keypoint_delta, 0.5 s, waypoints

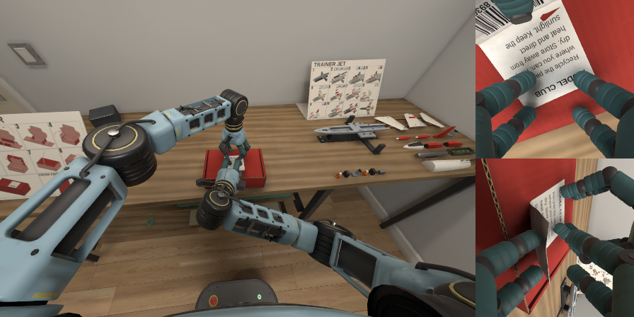R -11 440 345, 19 46 87, 0 -89 47, 22, tips 18 -19 131, 19 18 131, -19 19 131, -19 -19 131. L -13 460 437, 0 100 1, -91 0 41, 31, tips 19 23 131, 19 -24 131, -19 -25 131, -19 25 131. Base. Head -4 48. Camera 1365, 0 74 67, 100 0 0

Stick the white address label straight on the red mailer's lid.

R501499502498507495498500501t500500499i500500500m500500499r500499500 L456484504521501481477500514t500483495i500522494m500525492r500475492 B500500500
